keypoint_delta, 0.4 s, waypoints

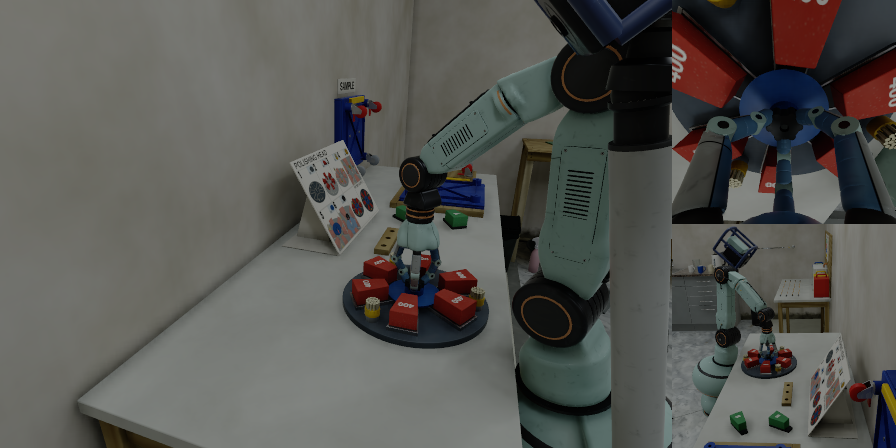R 179 443 779, 0 100 -1, 74 -1 -68, 28, tips 0 -21 147, 19 11 146, -19 11 147. Base. Camera 499, 0 36 93, 100 0 0

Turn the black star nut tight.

R500499501496500501506500499t500497500i503501500m497501500 B500500500
